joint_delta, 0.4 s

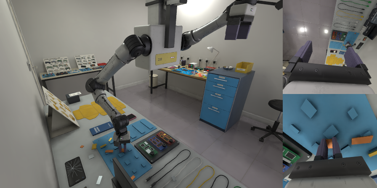R joints -41 34 5 110 22 -59 43, 187 -443 821, 19 -11 -98, -52 -85 0, 16. L joints 117 6 -92 76 116 -97 71, 508 -52 1435, 0 0 -100, 0 -100 0, 94. Torso joints 528. Base. Camera 752 -704 1449, -74 54 -40, 59 80 -2

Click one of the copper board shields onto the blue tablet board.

R506532476597508399495492 L500501500500500499499500
